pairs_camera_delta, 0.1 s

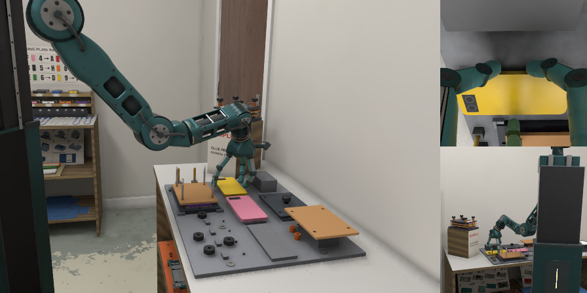R 64 117 1160, -3 97 23, -26 22 -94, 75, tips 0 -26 153, 22 13 152, -75 43 151. Base. Camera 425, 3 -97 -24

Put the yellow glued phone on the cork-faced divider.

position x=-4 y=+7 z=+1 rotation rx=+0.1 ry=+0.0 rz=-0.1 grip=+1 thumb thumb_x=+0 thumb_y=+0 thumb_z=+0 index index_x=+0 index_y=+0 index_z=+0 middle middle_x=+0 middle_y=+0 middle_z=+0 | base forward=+0 left=+0 turn_left=+0.0
